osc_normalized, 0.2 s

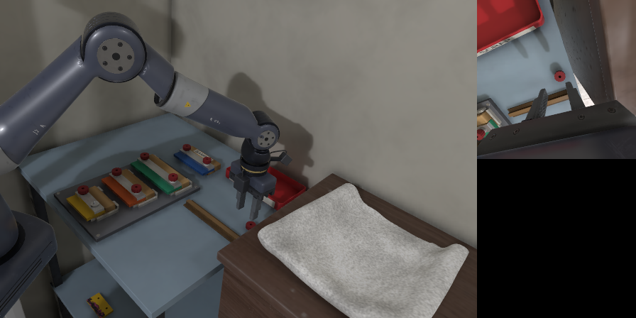R 329 -507 62, 0 1 -100, -62 -79 -1, 38. Camera -380 -543 652, 84 9 -53, 17 -98 10

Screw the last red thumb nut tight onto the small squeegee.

[0.003, -0.065, -0.018, 0.003, -0.007, 0.083, 0.30]
